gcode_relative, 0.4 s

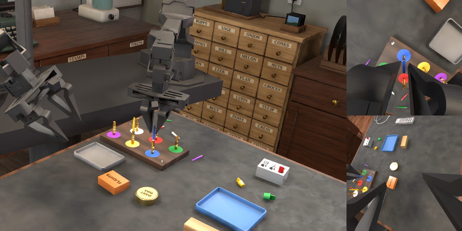R 514 -234 202, 42 49 -77, 62 -77 -15, 66. L 439 51 92, 0 -1 -100, -87 -49 0, 14. Camera 1185 -601 597, -65 63 -42, 65 75 10

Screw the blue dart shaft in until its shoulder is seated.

T2 G91 G1 X0.0 Y0.3 Z-0.2 A0.2 B-0.3 C-24.9 S0.0
